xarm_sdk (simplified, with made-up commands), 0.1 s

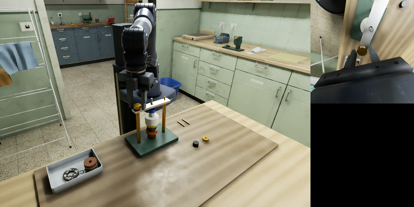R 401 -409 1027, 0 0 -100, 92 40 0, 38. Base. Camera 849 -804 1360, -59 65 -48, 73 68 1
arm.set_servo_cartesian([401.1, -408.9, 1027.2, 180.0, 0.0, 113.6])
arm.set_gripper_position(294)
base.move(0.0, 0.0, 0.0)

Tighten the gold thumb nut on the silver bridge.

arm.set_servo_cartesian([401.5, -408.4, 1027.6, 180.0, 0.0, 140.6])
